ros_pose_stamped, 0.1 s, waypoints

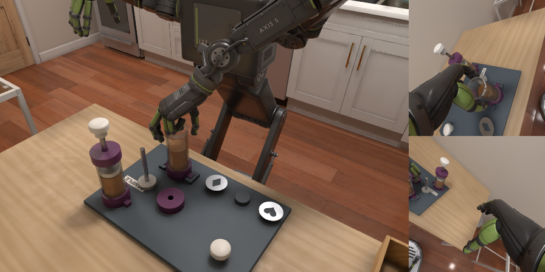R 356 -208 323, -1 0 -100, 100 0 -1, 96, tips 15 -12 123, 21 106 124, 4 106 125, -13 107 122, -28 104 102. L 446 103 144, -1 -1 -100, -72 69 0, 65, tips 15 -6 124, 24 -87 125, 6 -87 125, -10 -40 66, -22 -39 60. Base. Camera 935 500 615, -66 -43 -61, -55 84 0
right_pose: {position: {x: 0.3563, y: -0.2085, z: 0.3229}, orientation: {x: -0.707, y: -0.707, z: 0.003, w: 0.003}}
right_gripper: {position: 0.0960}
right_thumb: {thumb_x: 0.0150, thumb_y: -0.0120, thumb_z: 0.1231}
right_index: {index_x: 0.0211, index_y: 0.1056, index_z: 0.1242}
right_middle: {middle_x: 0.0040, middle_y: 0.1063, middle_z: 0.1253}
right_ring: {ring_x: -0.0125, ring_y: 0.1067, ring_z: 0.1216}
right_little: {little_x: -0.0281, little_y: 0.1044, little_z: 0.1022}
left_pose: {position: {x: 0.4463, y: 0.1026, z: 0.1436}, orientation: {x: 0.394, y: -0.919, z: 0.002, w: 0.004}}
left_gripper: {position: 0.0654}
left_thumb: {thumb_x: 0.0148, thumb_y: -0.0064, thumb_z: 0.1244}
left_index: {index_x: 0.0238, index_y: -0.0868, index_z: 0.1252}
left_middle: {middle_x: 0.0063, middle_y: -0.0867, middle_z: 0.1252}
left_ring: {ring_x: -0.0099, ring_y: -0.0400, ring_z: 0.0661}
left_little: {little_x: -0.0215, little_y: -0.0388, little_z: 0.0595}
base: {forward: 0.0000, left: 0.0000, turn_left: 0.000}

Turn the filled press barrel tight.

right_pose: {position: {x: 0.3558, y: -0.2085, z: 0.3229}, orientation: {x: -0.707, y: -0.707, z: -0.001, w: 0.000}}
left_pose: {position: {x: 0.4463, y: 0.1026, z: 0.1436}, orientation: {x: 0.522, y: -0.853, z: 0.001, w: 0.003}}
left_gripper: {position: 0.0663}
left_thumb: {thumb_x: 0.0147, thumb_y: -0.0059, thumb_z: 0.1240}
left_index: {index_x: 0.0239, index_y: -0.0877, index_z: 0.1255}
left_middle: {middle_x: 0.0063, middle_y: -0.0866, middle_z: 0.1251}
left_ring: {ring_x: -0.0099, ring_y: -0.0400, ring_z: 0.0656}
left_little: {little_x: -0.0213, little_y: -0.0387, little_z: 0.0595}
